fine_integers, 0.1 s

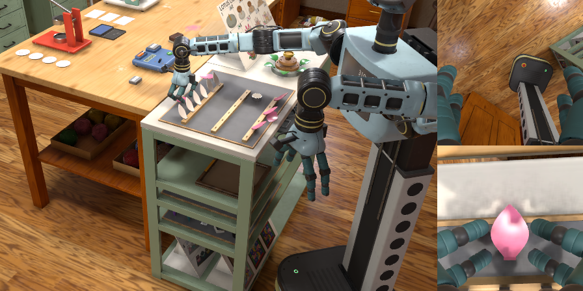R 519 -540 872, 0 0 -100, -68 -74 0, 38, tips 19 -27 111, 19 27 112, -19 27 112, -19 -27 112. L 431 348 1190, 0 0 -100, 24 -97 0, 112, tips 19 66 131, 19 -66 131, -19 -66 131, -19 66 131. Base. Camera 855 1163 1918, -22 -78 -59, -97 25 3
51948,-53994,87212,29262,-11405,-52,3768,1857,-2712,11141,1857,2676,11189,-1857,2669,11179,-1857,-2724,11153,43085,34840,118977,31146,3860,-8,11170,1857,6609,13105,1857,-6614,13101,-1857,-6614,13101,-1857,6611,13102,0,0,0

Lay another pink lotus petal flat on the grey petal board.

52003,-54010,86232,29247,-11412,0,3738,1857,-2624,11091,1857,2662,11188,-1857,2511,11129,-1857,-2534,11103,43096,34837,118970,31147,3861,-19,11170,1857,6611,13104,1857,-6614,13101,-1857,-6613,13101,-1857,6614,13101,-21,-11,1
